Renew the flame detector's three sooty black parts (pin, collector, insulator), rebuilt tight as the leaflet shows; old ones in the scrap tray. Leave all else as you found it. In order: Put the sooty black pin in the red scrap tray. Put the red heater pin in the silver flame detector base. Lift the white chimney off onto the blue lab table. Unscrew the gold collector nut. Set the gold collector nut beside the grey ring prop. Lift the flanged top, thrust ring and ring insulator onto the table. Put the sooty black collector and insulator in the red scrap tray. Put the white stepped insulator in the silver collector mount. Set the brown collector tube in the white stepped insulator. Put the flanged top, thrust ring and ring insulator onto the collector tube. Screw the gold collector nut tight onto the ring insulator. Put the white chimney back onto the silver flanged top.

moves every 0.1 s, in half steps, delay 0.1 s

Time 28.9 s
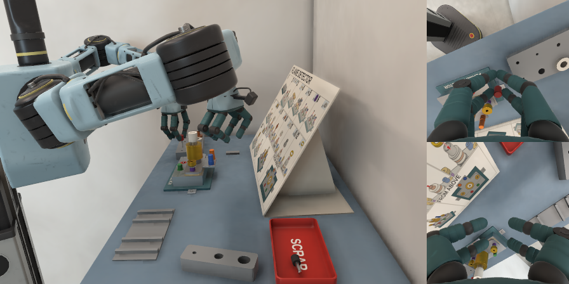C519 R501569442500600499429500429027t519478610i519522609m481522609r481478609e490516367 L460586515500600501540499592000t519504631i519491630m481487631r481514631e400513555

L500506402498476501500
L500510430497486500500i500503498
L499510457497492500500
Li500503499
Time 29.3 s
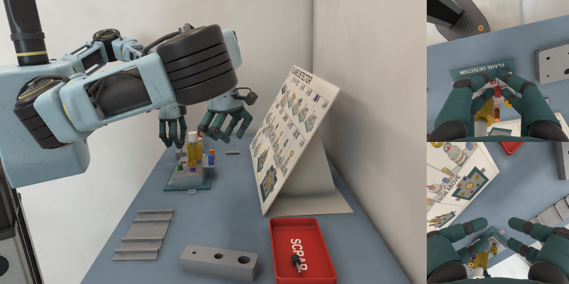C519 R501569442500600499429500429027t519478610i519522609m481522609r481478609e490516367 L461587500500600501527500596000t519504631i519491630m481487631r481514631e409510551

L499502491
hold
hold
hold
hold
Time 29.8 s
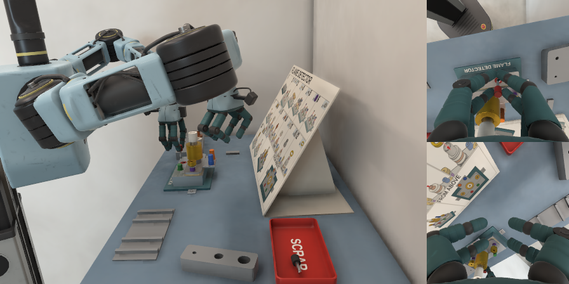C519 R501569442500600500429500429027t519478610i519522609m481522609r481478609e490516367 L461587498500600499526501597000t519504631i519491631m481487631r481514631e409510550

hold
L497500502
hold
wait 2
L503504500
